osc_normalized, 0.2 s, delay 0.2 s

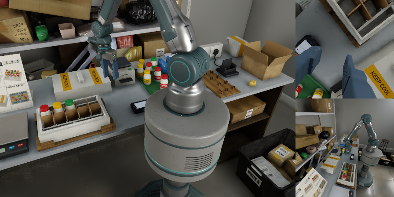R 402 281 203, 1 1 -100, 71 70 1, 48. Base. Camera -651 340 790, 79 -21 -58, -25 -97 1

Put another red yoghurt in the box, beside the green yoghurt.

[0.090, -0.285, -0.001, 0.000, 0.000, 0.000, -0.08, 0.000, 0.000, 0.000]
